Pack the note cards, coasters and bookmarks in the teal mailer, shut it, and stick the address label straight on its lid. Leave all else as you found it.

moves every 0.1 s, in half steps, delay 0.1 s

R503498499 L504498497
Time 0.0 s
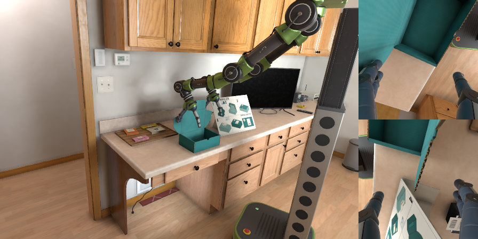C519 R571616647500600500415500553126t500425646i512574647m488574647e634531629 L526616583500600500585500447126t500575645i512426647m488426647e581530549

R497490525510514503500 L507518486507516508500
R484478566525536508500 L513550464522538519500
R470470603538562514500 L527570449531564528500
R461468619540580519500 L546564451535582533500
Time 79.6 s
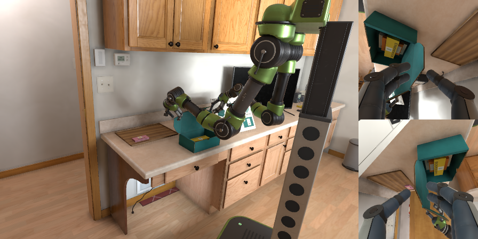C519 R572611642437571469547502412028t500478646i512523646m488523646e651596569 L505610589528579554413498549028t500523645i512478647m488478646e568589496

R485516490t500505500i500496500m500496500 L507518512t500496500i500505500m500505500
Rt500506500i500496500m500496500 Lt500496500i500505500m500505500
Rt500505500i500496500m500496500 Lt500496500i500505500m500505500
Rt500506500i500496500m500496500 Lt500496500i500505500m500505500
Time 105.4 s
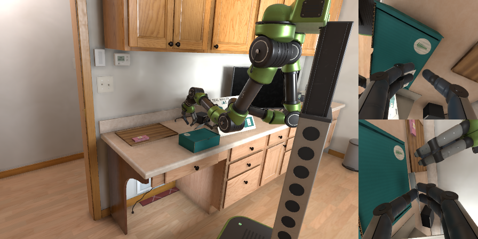C519 R556621601428541556474409533000t500492644i512504646m488506646e677592563 L529623603517597518415505552015t500516646i512485647m488484647e575586509

R495504502496500505500 L504502497489500514500
R492506503495500506500 L504504497484500519500
R494510504495502506500 L505504498483500521500
R497516501 L513508504
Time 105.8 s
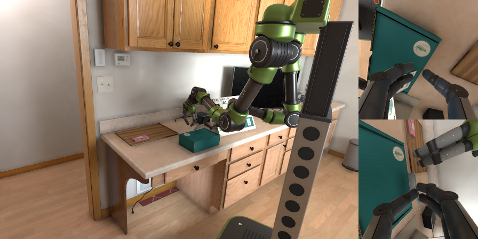C519 R555622602427541555476410535000t500492644i512504646m488506646e676592563 L529624603508599511414501552015t500516646i512485647m488484647e576586511

R501526498498500504500 L525510512
R505530494 L534514521
R508530488 L541516526499498502500
R511526486500500500500 L546520533
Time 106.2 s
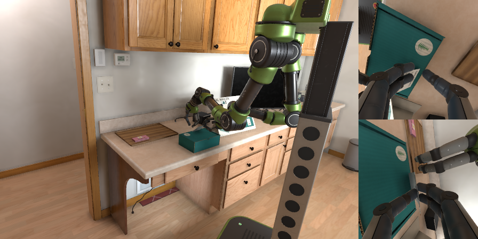C519 R555626601427540555478409536000t500492644i512504646m488506646e678592563 L534627606505600508414500552015t500516646i512485647m488484647e578585513

R511524486 L549522537
R511524487 L547524536
R508522488 L543524532
R506520492i500492497m500492496 L532522522
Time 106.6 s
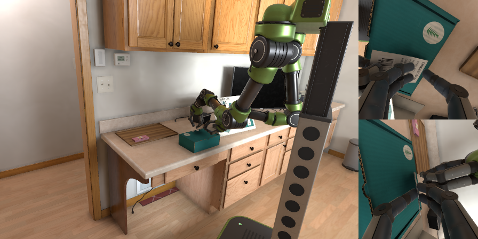C519 R557631599427540555478410536000t500492644i512504646m488506646e679592563 L542631612504600508414500551015t500516646i512485647m488484647e581584516

R505520494 L520518514
L511512505
R503508495
hold
